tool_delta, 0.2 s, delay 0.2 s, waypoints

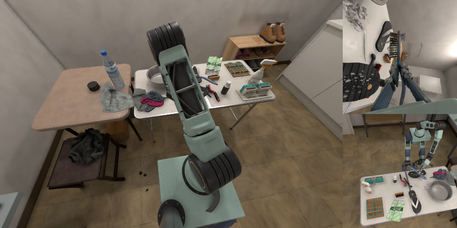R 173 545 684, 57 20 80, -18 -92 36, 9. Base. Camera 729, 0 83 55, 100 0 0

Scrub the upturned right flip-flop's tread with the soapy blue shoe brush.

R545521506505502489491 B500500500
